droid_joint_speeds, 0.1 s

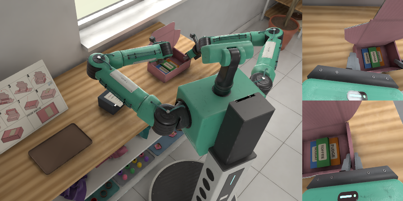R joints 97 53 -108 116 59 -56 57, 626 -213 56, 54 16 -83, 31 -95 1, 13. L joints 101 27 -97 117 59 -84 95, 592 47 146, 61 0 -79, 3 -100 3, 0. Torso joints 547. Base. Camera -606 701 1293, 59 -33 -74, -43 -90 5

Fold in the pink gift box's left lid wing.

[-0.01, 0.00, -0.01, -0.01, -0.01, 0.01, 0.00, 1.00, 0.03, 0.41, -0.13, 0.05, -0.44, 0.32, -0.37, 1.00, 0.007, 0.000, 0.000, 0.00]
